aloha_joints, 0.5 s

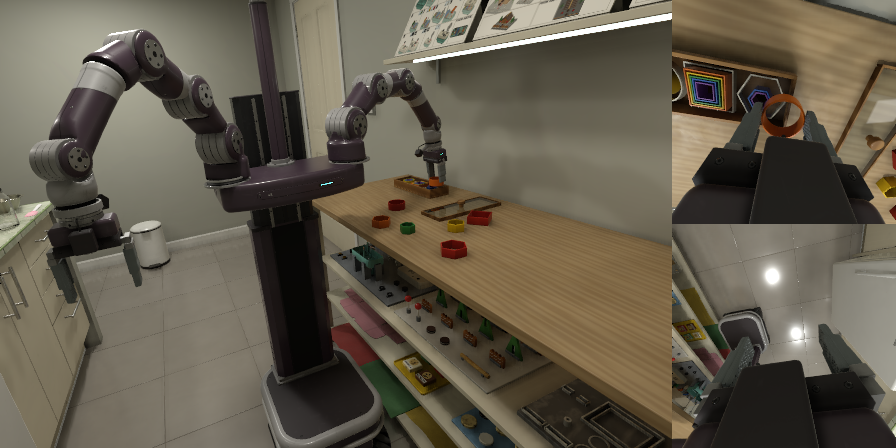R joints 38 39 8 86 0 47 -38, 426 -469 189, 0 0 -100, 0 -100 0, 94. L joints 114 53 21 61 4 38 -26, -143 677 82, 0 12 -99, 100 2 0, 59. Torso joints 794. Base. Camera 1151 -304 478, -88 34 -33, 39 91 -10
[1.986, 0.929, 0.366, 1.068, 0.071, 0.671, -0.450, 0.63, 0.657, 0.682, 0.142, 1.502, 0.000, 0.817, -0.657, 1.00, 0.794, 0.000, 0.000, 0.000]

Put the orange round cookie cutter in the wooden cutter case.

[1.988, 0.930, 0.365, 1.067, 0.074, 0.672, -0.454, 0.58, 0.659, 0.678, 0.143, 1.507, 0.001, 0.815, -0.660, 1.00, 0.794, -0.087, 0.000, 0.000]
